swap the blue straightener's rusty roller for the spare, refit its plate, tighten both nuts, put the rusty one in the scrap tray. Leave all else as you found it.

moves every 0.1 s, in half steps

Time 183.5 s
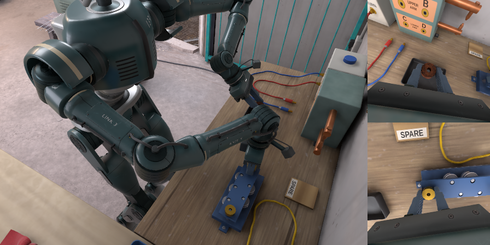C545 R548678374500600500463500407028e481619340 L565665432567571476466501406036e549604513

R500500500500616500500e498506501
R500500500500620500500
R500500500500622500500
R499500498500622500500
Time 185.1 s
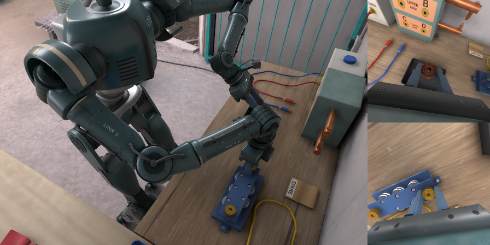C545 R548678374500600500573500569028e479631346 L565665431567571476466501406036e549604513

R496502501502622499500e497518509
R497502502502622499500
R497502502502622499500
R497502502502620499500
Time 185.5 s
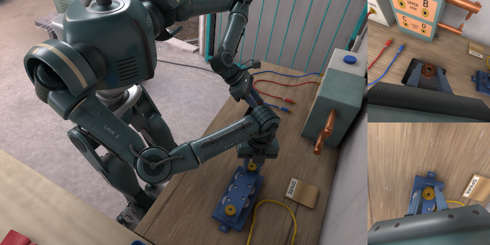C545 R548678374500600500600500498028e478635349 L565665431567571476466501406036e549604513

R497502502502620499500
R497502502502614499500e497520517
R497502502500574500500
hold
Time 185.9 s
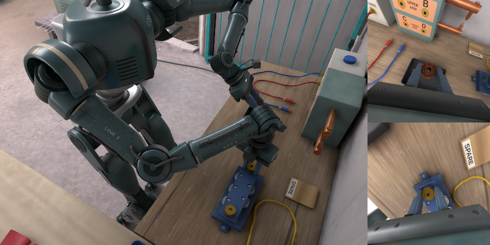C545 R548678374500600500572500430028e478639352 L565665431567571476466501406036e549604513

R498502501500504500500
hold
R498502501500500500510
R498502501500500500508
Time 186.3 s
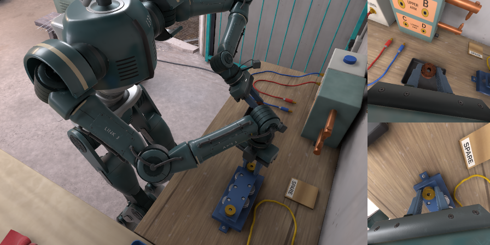C545 R548679374500600500571500430034e478639352 L565665431567571476466501406036e549604513

hold
hold
R500500500500490500500
R500500500500450500500
